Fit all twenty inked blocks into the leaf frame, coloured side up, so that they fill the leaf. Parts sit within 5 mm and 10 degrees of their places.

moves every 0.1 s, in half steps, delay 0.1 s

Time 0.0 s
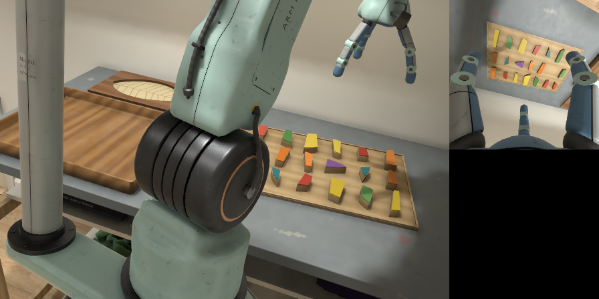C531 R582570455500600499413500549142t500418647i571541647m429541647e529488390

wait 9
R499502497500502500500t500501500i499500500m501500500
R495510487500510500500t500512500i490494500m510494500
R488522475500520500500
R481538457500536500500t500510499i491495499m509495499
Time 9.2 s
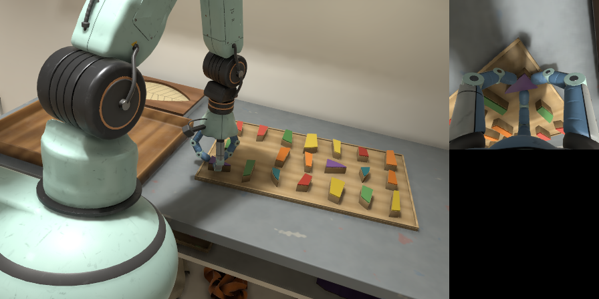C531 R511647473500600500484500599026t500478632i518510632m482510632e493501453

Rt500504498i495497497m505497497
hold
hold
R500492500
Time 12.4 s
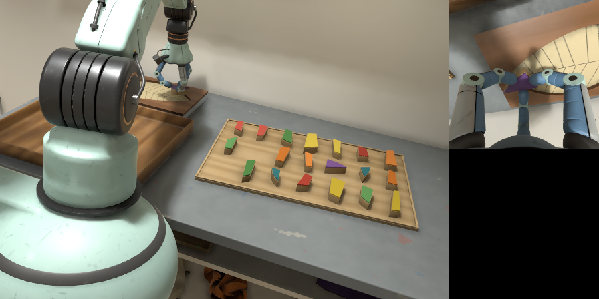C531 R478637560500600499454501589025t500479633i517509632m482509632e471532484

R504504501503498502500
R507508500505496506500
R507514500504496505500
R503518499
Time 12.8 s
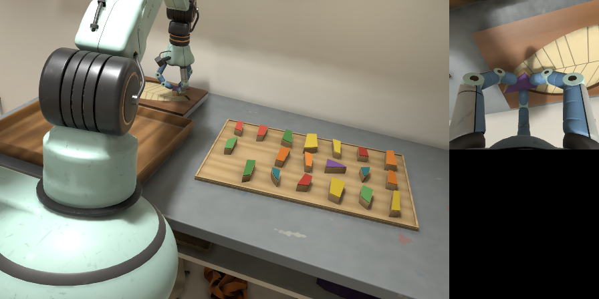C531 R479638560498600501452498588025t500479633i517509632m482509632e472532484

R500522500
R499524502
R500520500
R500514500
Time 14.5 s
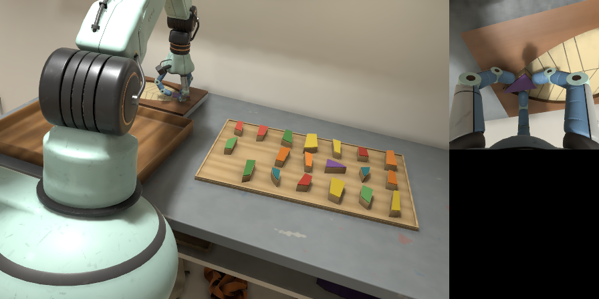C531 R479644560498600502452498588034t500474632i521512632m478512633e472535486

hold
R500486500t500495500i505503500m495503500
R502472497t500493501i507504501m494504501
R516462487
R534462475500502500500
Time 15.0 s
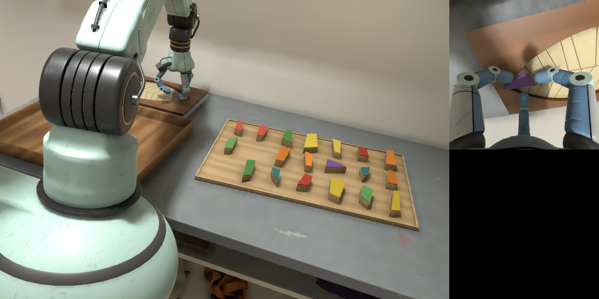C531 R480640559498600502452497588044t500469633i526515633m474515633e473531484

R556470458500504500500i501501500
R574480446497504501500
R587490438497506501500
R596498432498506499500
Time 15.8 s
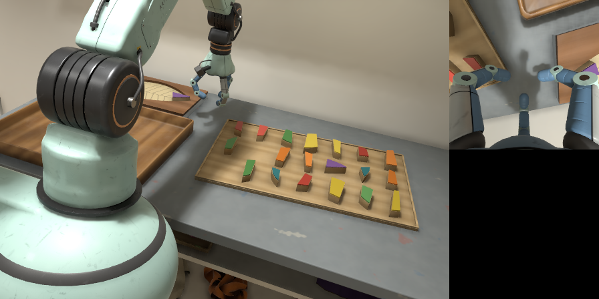C531 R513634535498600501459498591048t500468633i528516633m472516633e490517470

R595500430499506497500
R594500431499506497500
R597500431498506499500
R597500431498506499500
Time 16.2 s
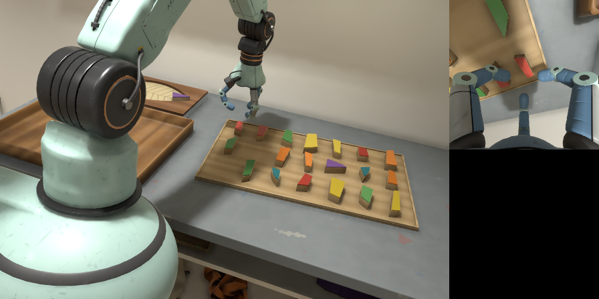C531 R534634520498600501463498593048t500468633i528516633m472516633e500515463

R598500429497506498500
R594500431497506498500
R594500431499506497500
R594500431499506497500
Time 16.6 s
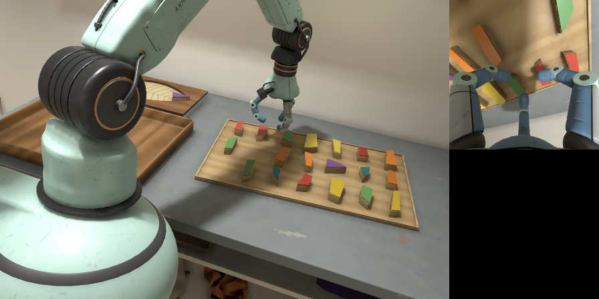C531 R555634504499600500467499594048t500468633i528516633m472516633e510515456

R597500431498506499500
R593502433498506499500
R585512437499506497500
R574522446499504497500
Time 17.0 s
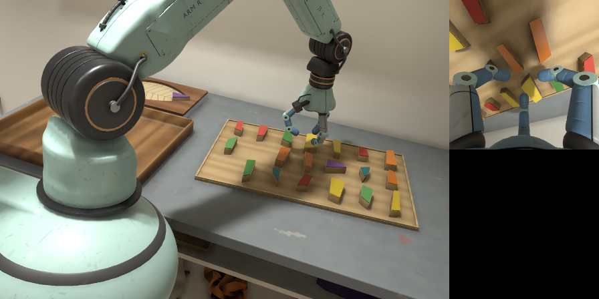C531 R575634490499600500471500596048t500468633i528516633m472516633e520519450

R557528459498504499500
R538524473
R521520483
R509518494
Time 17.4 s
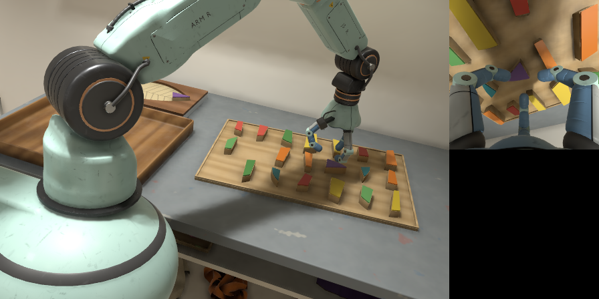C531 R586640482499600500473500596048t500468633i528516633m472516633e526525448

R503514499
R500510500
hold
hold
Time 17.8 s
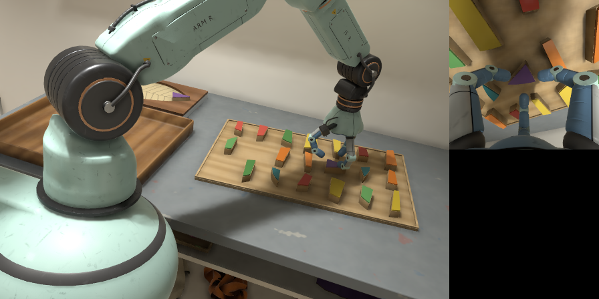C531 R587642481500600500473500596048t500468633i528516633m472516633e527526448

hold
R500512500t500505499i496498499m504498499
R500524500500502500500
R499522502
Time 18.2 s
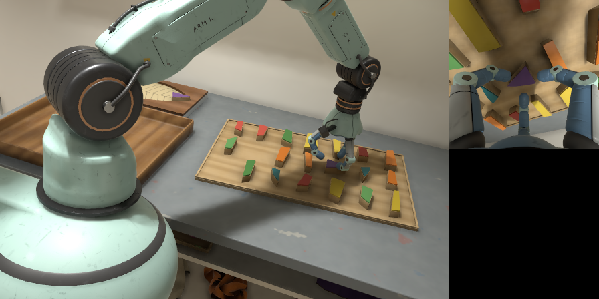C531 R587645481500600499474501597042t500471633i526515633m475515633e528528448

R501512503t500504500i496497500m505497500
R500506500t500507500i496498500
Rt500506500i496498500m504497500
Ri496498500m505497500
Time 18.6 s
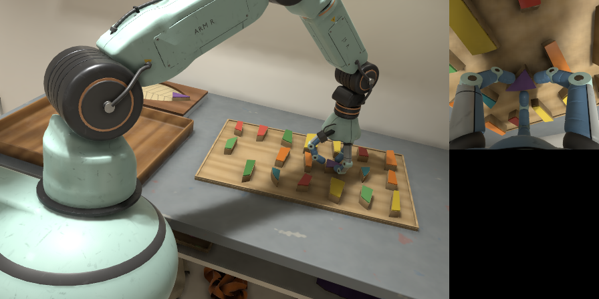C531 R587647481500600499474500597031t500478633i521513632m479512633e528529449

Rt500502500i496498500m505497500
Rt500502500i496497500m502499500
Rt500499499i499499499m502499498
Rt500501498i497498497m505498496
hold
Rt500503499i496498498m504498498
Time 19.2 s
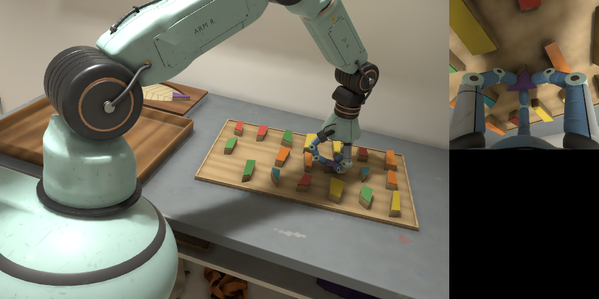C531 R587647481500600500474500597027t500478632i519510632m482510632e528529449

Ri497499499
R500500500m503497499
R500492500
R500482500
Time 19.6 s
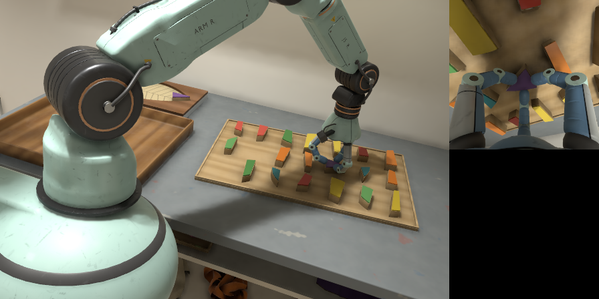C531 R587646481500600500474500597026t500478632i518511632m482510632e528529448

R500472500
R498464503
R485462514500502500500
R467464526500504500500
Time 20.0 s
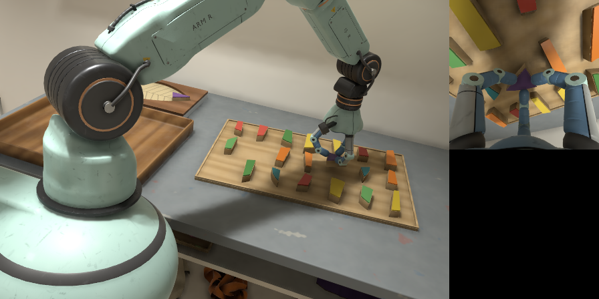C531 R585639483500600500475500597026t500478632i518511632m482510633e525524448

R448456544500506500500
R429446560500508500500
R415462570500510500500
R410488574501512503500
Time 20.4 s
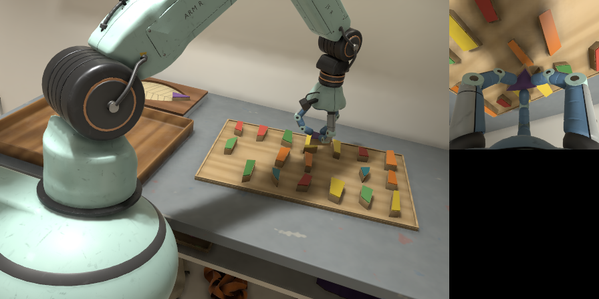C531 R571630494501600500480501598026t500478632i518511632m482510633e515516452

R408500577501512503500
R410500577500512500500t500503498i498498499m503496498
R409500576500512500500i497497499m504495498
R408500577501512503500i498498499m503496498
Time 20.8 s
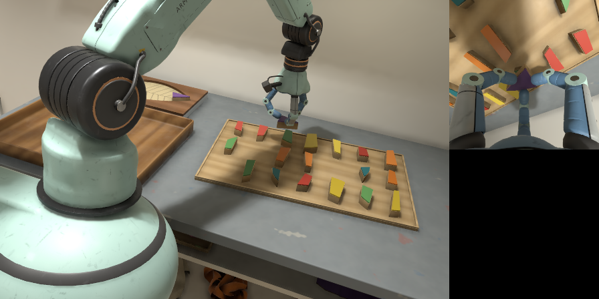C531 R551630511501600499490501599026t500478632i518510632m482510633e505515459

R410500577501512503500t500504498i497497499
R408500577502510501500m504495497
R409500576502510501500i497497498
R409500576502512501500t500503498i499499499m502497498
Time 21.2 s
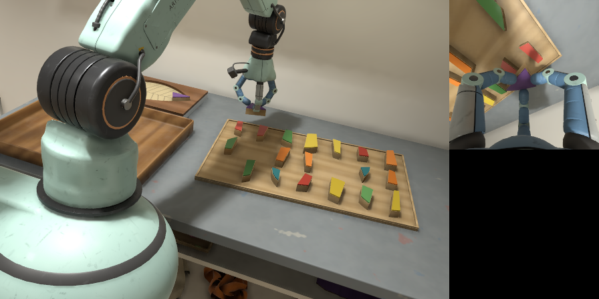C531 R532630528500600500498500600026t500478633i518510632m482509633e496516467

R407500574500512500500i499498499m503496498
R409500576500512500500t500504497i498498498
R408500577502512501500t500504498i498498499
R409500576502510501500
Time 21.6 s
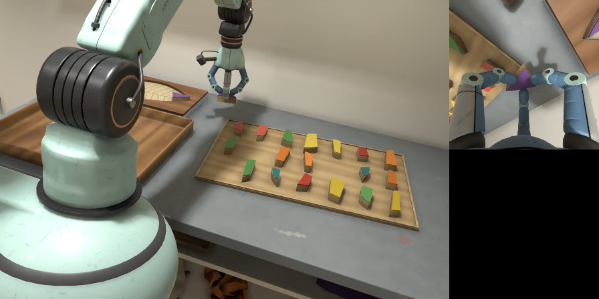C531 R512630544501600499507501600026t500478632i518510632m482509633e487522475

R407500574502510501500m503496497
R411502572502512501500
R416506568502510501500i499499499m502497498
R430510559502508501500i498498499m503496498
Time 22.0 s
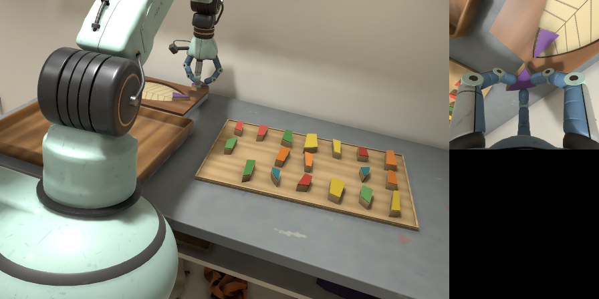C531 R493630560501600499515500599026t500478632i518510632m482509633e477531483

R448516544502506501500i498498498
R464520531502504501500i497498498m504496497
R479522517t500505498m504495497
R490518508500502500500t500503498i499499499m503497498
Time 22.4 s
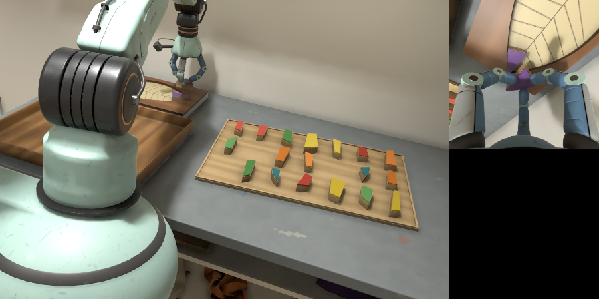C531 R484634567500600500519500598026t500478632i518510632m482509633e473540487

R498514503
R500508500
R500504500
hold
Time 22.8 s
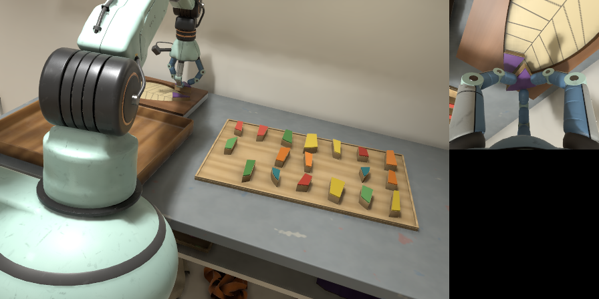C531 R484636567501600500519500598026t500478632i518510632m482510633e473541488

hold
hold
R503512499506500499500t500504498i498498499m503496498
R503522499511502498500
R500520493
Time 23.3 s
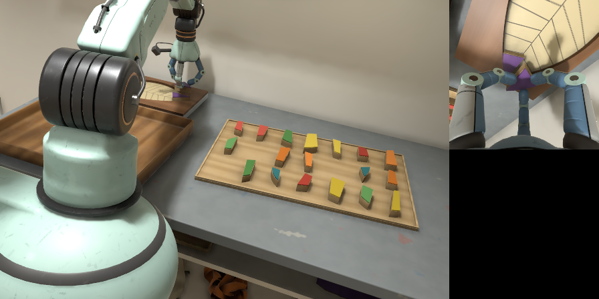C531 R484638567501600502520498598026t500478632i518510632m482509633e473540487

R495510489502500501500m503496497
R497508493498500506500
R501510498497500508500
R503510499496500509500
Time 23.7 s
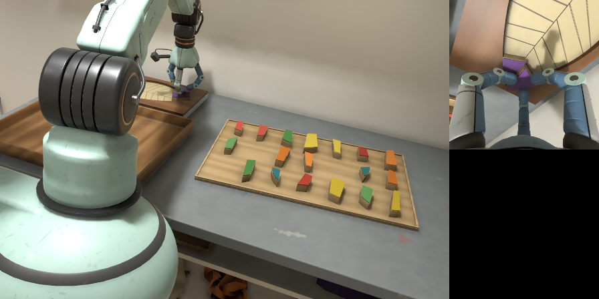C531 R483641566499600504520497598026t500478632i518510632m482509633e474540487

R502506501496500509500
R503504502496500509500
R502504501496500509500
R502502501
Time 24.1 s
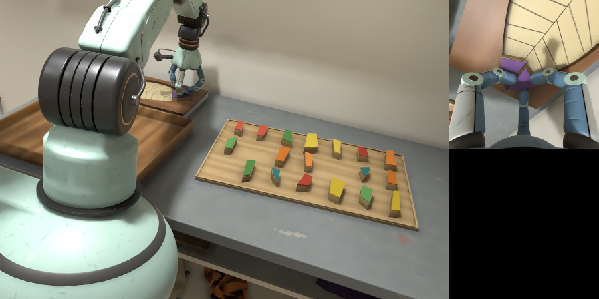C531 R484642566492600500521501598026t500478632i518510632m482509633e476544488

hold
hold
Rt500503499m503497499
Rt500501500i499499500m501499500
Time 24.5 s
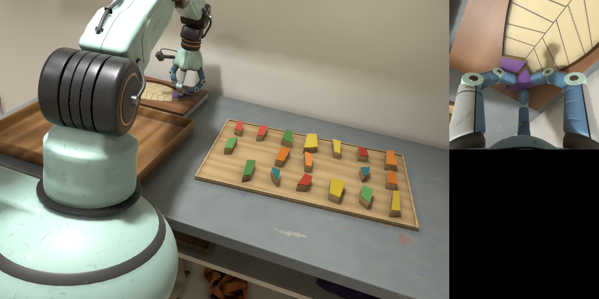C531 R484642566491600500521502598026t500478632i518510632m482509633e476545488

Rt500499500i501501500m499501500
Rt500496500i503502500m497502500
Rt500495500i504502500m496502500
Rt500497500i503502500m496503500
